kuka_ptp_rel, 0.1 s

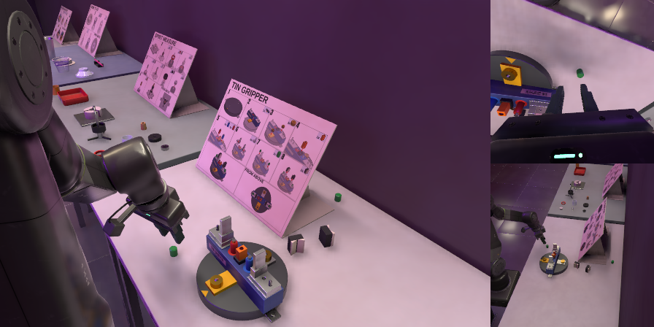R joints -63 12 116 -18 38 -123, 317 279 92, 29 15 -95, -34 94 4, 30. Torso joints 385. Base. Camera 83 -276 613, 53 68 -51, 79 -61 0

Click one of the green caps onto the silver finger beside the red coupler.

PTP_REL {A1 -0.43, A2 2.23, A3 -0.17, A4 -0.87, A5 -1.25, A6 0.63}
